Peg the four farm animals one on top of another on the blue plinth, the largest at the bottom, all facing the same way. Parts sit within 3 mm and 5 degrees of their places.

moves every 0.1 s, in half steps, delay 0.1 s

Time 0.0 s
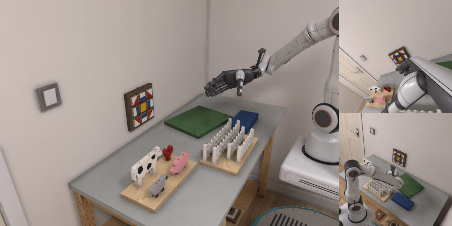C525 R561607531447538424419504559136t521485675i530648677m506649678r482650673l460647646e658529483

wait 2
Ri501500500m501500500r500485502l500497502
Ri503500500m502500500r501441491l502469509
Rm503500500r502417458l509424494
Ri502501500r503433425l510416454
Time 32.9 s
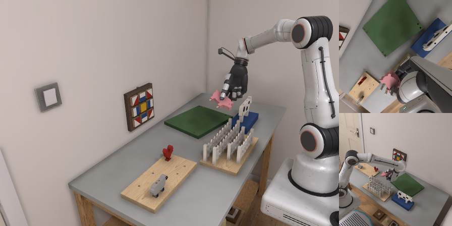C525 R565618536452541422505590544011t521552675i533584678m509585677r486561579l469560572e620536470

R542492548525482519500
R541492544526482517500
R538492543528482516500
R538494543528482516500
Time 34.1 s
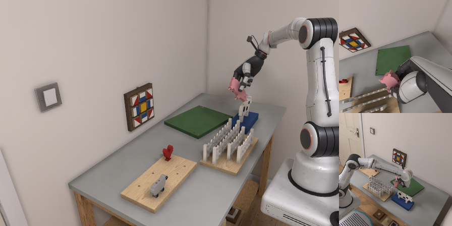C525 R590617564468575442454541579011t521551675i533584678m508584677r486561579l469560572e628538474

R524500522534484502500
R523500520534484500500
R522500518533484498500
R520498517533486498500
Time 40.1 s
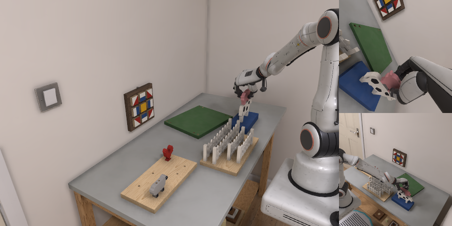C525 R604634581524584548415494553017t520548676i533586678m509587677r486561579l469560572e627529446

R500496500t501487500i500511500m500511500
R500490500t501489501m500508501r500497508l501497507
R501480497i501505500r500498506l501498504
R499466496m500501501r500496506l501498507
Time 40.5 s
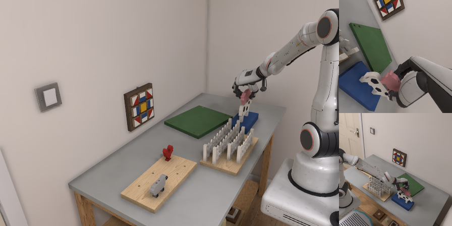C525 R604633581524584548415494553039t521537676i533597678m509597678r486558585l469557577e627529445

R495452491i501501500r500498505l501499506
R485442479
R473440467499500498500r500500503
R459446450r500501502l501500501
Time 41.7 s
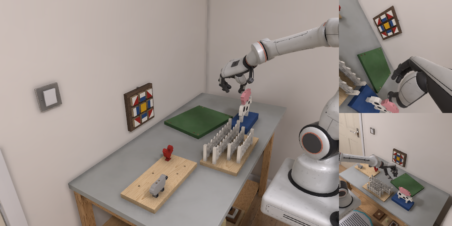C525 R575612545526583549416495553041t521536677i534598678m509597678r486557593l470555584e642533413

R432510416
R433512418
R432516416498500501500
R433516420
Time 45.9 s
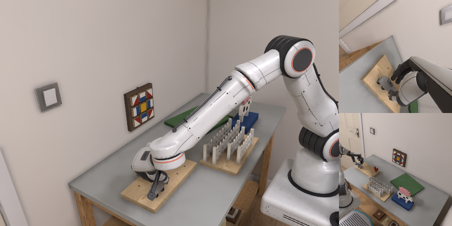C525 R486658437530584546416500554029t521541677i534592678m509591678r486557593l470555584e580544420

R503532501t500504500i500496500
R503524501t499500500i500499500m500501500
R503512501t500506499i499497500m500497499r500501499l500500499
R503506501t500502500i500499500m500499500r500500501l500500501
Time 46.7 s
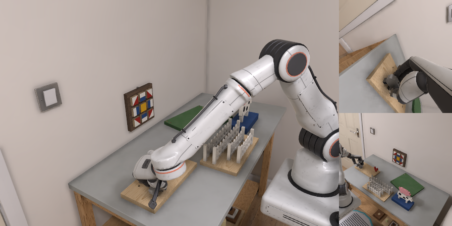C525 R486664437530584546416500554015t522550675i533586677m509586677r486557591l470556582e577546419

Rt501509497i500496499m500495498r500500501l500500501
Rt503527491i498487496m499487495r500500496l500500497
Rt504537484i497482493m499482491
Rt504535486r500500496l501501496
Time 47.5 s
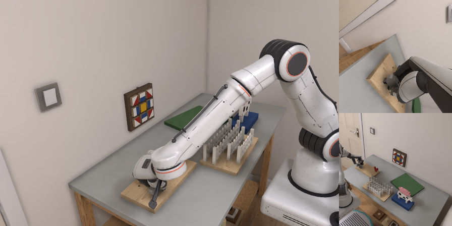C525 R486662437530584546416500554011t522552675i533585677m509585677r486557585l470557577e578546419

R500468500
R500460500i497482493m499482491r499501497l500501497
R503458501
R504466501r499502498l500501498
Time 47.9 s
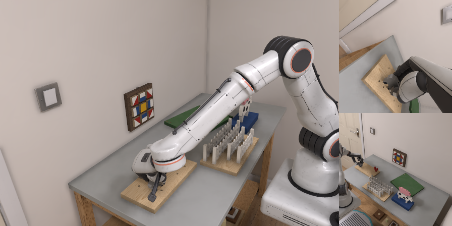C525 R486655437529584546416500554011t522552675i533585677m509585677r486558581l469558573e581543420

R502478499
hold
R503496501r500502499
R503498501
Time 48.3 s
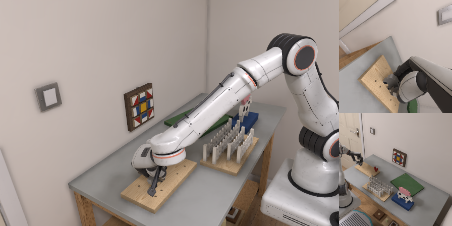C525 R486653437530584546416500554011t522552675i533585677m509585677r486561580l469559572e582542421

hold
R503498501
R509492508
R517484520
R530474535
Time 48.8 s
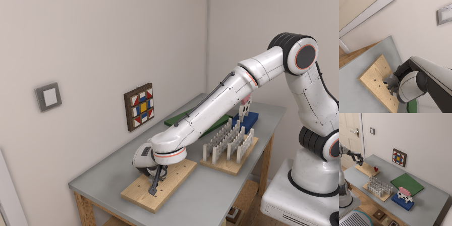C525 R489651440529584546416500554011t522552675i533585677m509585677r486561580l469559572e584541422

R543466550
R553456563
R559452570
R562454573
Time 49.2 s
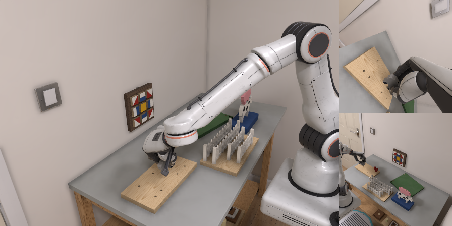C525 R498643452529584546416500554011t522552675i533585677m509585677r486561580l469559572e598534428

R564456577502500499500
R564458577
R563458575
R563460575
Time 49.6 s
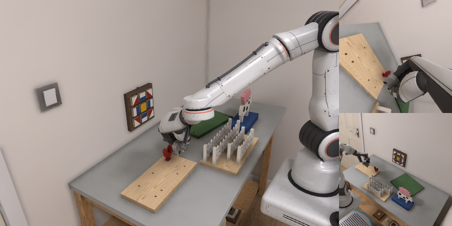C525 R512634469529584546415500553011t522552675i533585677m509585677r486561580l469559572e616529434

R566462576
R567464580
R566466578
R566468578502500499500
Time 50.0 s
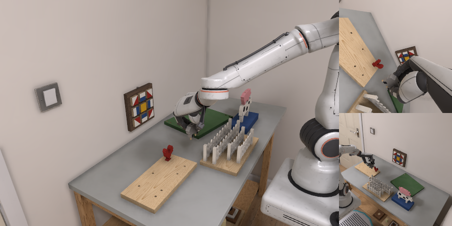C525 R526626486529584546415500553011t522552675i533585677m509585677r486561580l469559572e633529435

R566468578
R567468580
R564470577
R567472580
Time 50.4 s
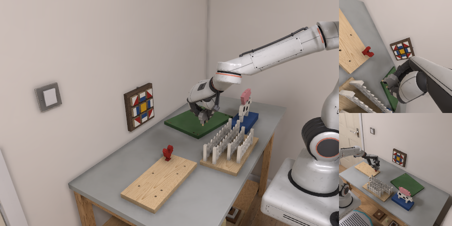C525 R541619503529584546415500553011t522552675i533585677m509585677r486561580l469559572e646531429

R567474580503500501500
R567474582
R567476580
R564478578502500499500
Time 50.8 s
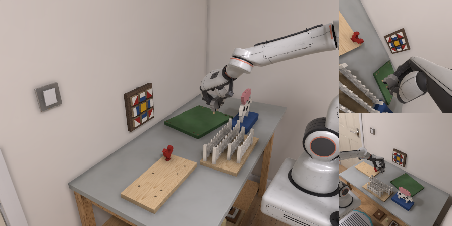C525 R557614523528584546415499553011t522552675i533585677m509585677r486561580l469559572e650533419

R565480580t503533486m498481491
R567482582
R567482580502498499500
R567484580
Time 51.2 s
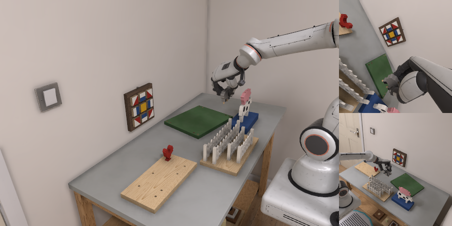C525 R570610538527584547415499552011t522552675i533585677m508584677r486561580l469559572e643533414

R567486582
R568488584
R568490584
R567494582503498501500
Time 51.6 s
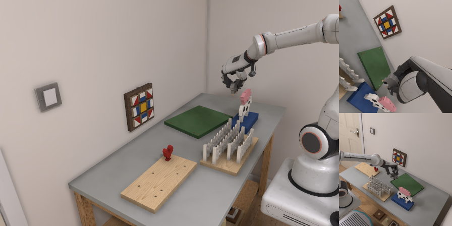C525 R584608556527584547415499552011t522552675i533585677m508584677r486561580l469559572e634530419

R569498581
R567502580
R561506575504498499500
R551510562
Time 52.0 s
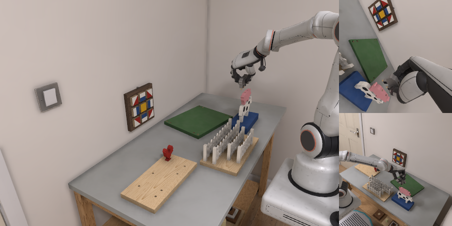C525 R599608574525584547414497551011t522552675i533585677m508584677r486561580l469559572e628529431

R537512545503498501500
R520512525
R510510512
R503504503
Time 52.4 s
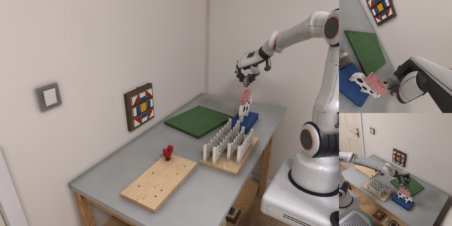C525 R605611581524584548414496550011t522552675i533585677m508584677r486561580l469559572e627529438

R499502498502500499500
hold
R499500498t502533486
hold
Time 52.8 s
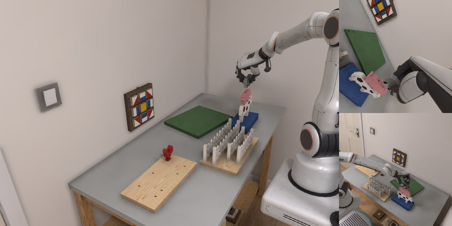C525 R605611581525584549414496550011t521552675i533585677m508584677r486561580l469559572e627529438

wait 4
R499500496
hold
hold
hold
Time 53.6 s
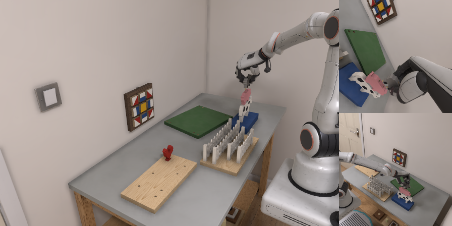C525 R605612581525584549413496550011t521552675i533585677m508584677r486561580l469559572e627529438

hold
R499502498
R497504499499500498500
R498508501
R498508501
R499510498
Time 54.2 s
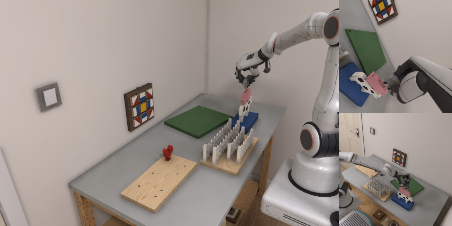C525 R604613581525584548414497550011t521552675i533585677m508584677r486561580l469559572e627529438

R499508498499500498500
R500508500
R498508501
R499510498
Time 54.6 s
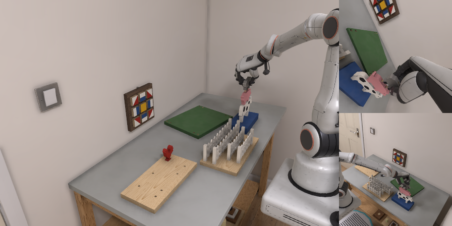C525 R604616581526584548414498550011t521552675i533585677m508584677r486561580l469559572e627529439

R499510498
R499508498
R499508498
R500510500
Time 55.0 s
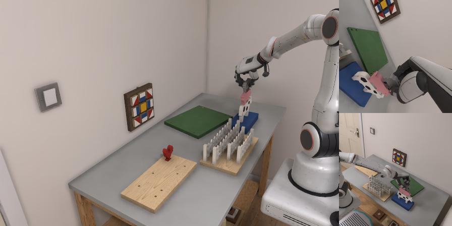C525 R604618581526584548414498550011t521552675i533585677m508584677r486561580l469559572e627529440

R500508500
R501506497t501533486i498483493
R501506497
hold
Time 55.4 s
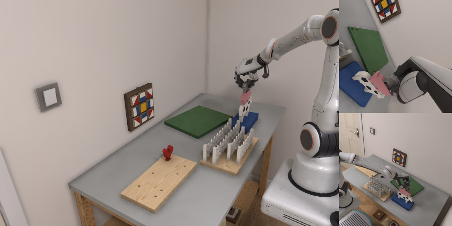C525 R604619581526583549414498550011t521552675i533585677m508584677r486561580l469559572e627529440

R499506498498500501500
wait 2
R499504498t501517494i499491497m500490496
R499502498t501500500i500499500m500499500
Rt500499500i500501500m500501500
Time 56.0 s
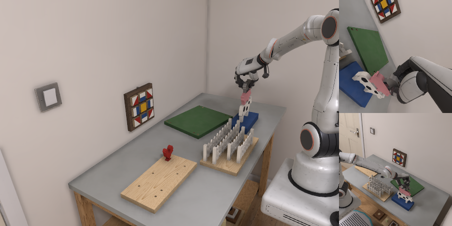C525 R604619581526584548414498550013t521550675i533585677m508585677r486561580l469559572e627529440

Rt500499500i500502500m500502500
Rt500499500i500502500m500502500
Rt500498500i500503500m500502500
Rt500489500i500509500m500508500r500499502l500500503
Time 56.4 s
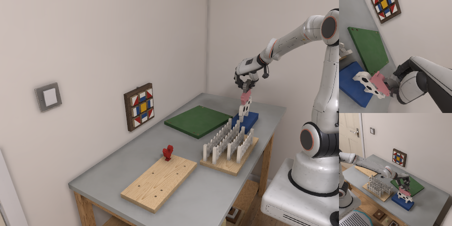C525 R604619581526584548414498550018t520548676i533588677m508587678r486561580l469559572e627529440

Rt501488500i500510500m500510500r500497509l500499505
Rt501490501i500507501m501508500r500499507l501496506
Rr500499503l501498507
Rr500500503l500500504
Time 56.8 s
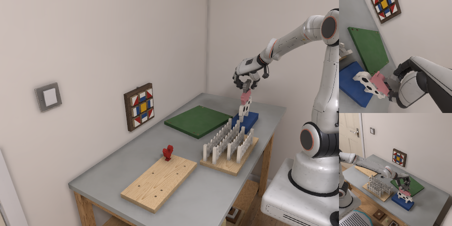C525 R604619581526584548414498550041t521536676i534598678m509597678r486559587l469556580e627529440

R501492497l500501504
R501482497r500500503
R499468498r500500503
R497460499497502503500l501499501
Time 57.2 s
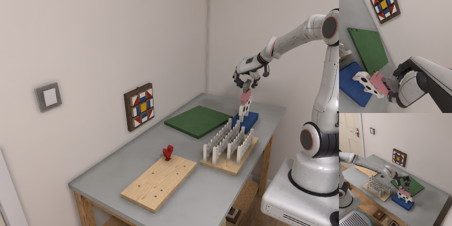C525 R604616581526584548414498550041t521535677i534598678m509598678r486558591l469557583e627529439

R495456497492504507500r500499502
R492460494487504510500r500499502l501499501
R486468490479506515500
R481478487474508518500
